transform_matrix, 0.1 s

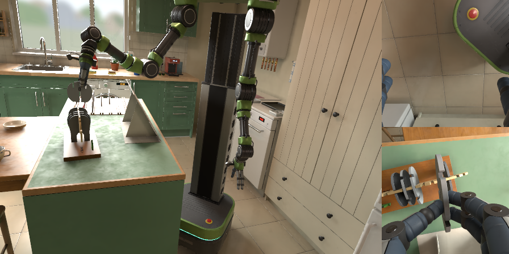R 618 -474 1168, 4 -26 -97, -72 -68 15, 0, tips 0 -9 145, 12 8 146, -12 8 147. L 145 266 628, 8 5 -100, -82 -56 -10, 126, tips 0 75 145, 12 -74 147, -12 -74 147. Base. Camera 1456 514 1427, -86 -39 -34, -44 89 9
right matrix: 0.696 -0.716 0.044 0.618 -0.685 -0.681 -0.258 -0.474 0.215 0.149 -0.965 1.168; gripper: 0.000; thumb: 0.000 -0.009 0.145; index: 0.012 0.008 0.146; middle: -0.012 0.008 0.147
left matrix: 0.565 -0.821 0.078 0.145 -0.825 -0.562 0.055 0.266 -0.001 -0.096 -0.995 0.628; gripper: 0.126; thumb: 0.000 0.075 0.145; index: 0.012 -0.074 0.147; middle: -0.012 -0.074 0.147
base: 0.000 0.000 0.000

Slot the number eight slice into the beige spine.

right matrix: 0.761 -0.644 0.080 0.645 -0.611 -0.752 -0.245 -0.458 0.218 0.138 -0.966 1.155; thumb: 0.000 0.014 0.132; index: 0.012 -0.012 0.136; middle: -0.012 -0.013 0.136
left matrix: 0.565 -0.821 0.079 0.145 -0.825 -0.562 0.055 0.266 0.000 -0.096 -0.995 0.628
